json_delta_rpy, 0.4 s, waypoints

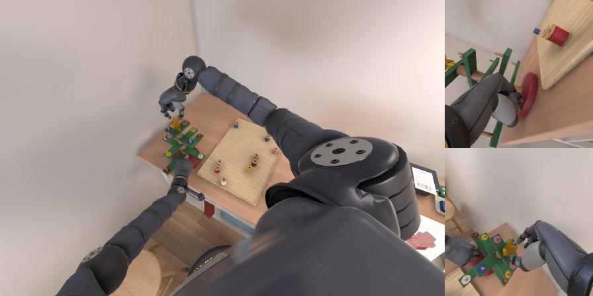R 607 -222 307, 0 -1 -100, 74 67 -1, 16, tips 15 25 124, 15 69 126, 6 43 74, -10 40 66, -21 39 60. L 551 -181 34, 62 -11 -78, -40 81 -43, 0, tips 21 -44 80, 17 -50 125, 6 -43 74, -10 -40 66, -22 -39 60. Base. Head -40 54. Camera 101 -44 781, 45 -38 -81, -64 -77 0

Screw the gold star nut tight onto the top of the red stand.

{"right": {"position": {"x": 3.5, "y": -0.8, "z": -2.8}, "rotation": {"roll": 0.6, "pitch": -0.1, "yaw": 45.7}, "thumb": {"thumb_x": 0.1, "thumb_y": -0.3, "thumb_z": 0.0}, "index": {"index_x": -0.3, "index_y": -0.3, "index_z": 0.0}, "middle": {"middle_x": -0.1, "middle_y": 0.2, "middle_z": -0.6}, "ring": {"ring_x": -0.1, "ring_y": 0.4, "ring_z": 0.0}, "little": {"little_x": 0.4, "little_y": -0.1, "little_z": 0.1}}, "left": {"position": {"x": 1.6, "y": -1.2, "z": -8.5}, "rotation": {"roll": 0.4, "pitch": 0.8, "yaw": -0.1}, "thumb": {"thumb_x": 0.8, "thumb_y": -0.6, "thumb_z": 0.4}, "index": {"index_x": -1.6, "index_y": -10.7, "index_z": 2.0}, "middle": {"middle_x": -0.2, "middle_y": 0.4, "middle_z": 0.7}, "ring": {"ring_x": 0.0, "ring_y": 0.0, "ring_z": -0.1}, "little": {"little_x": 0.0, "little_y": 0.0, "little_z": -0.1}}, "head": {"pan": 0.1, "tilt": 0.0}}
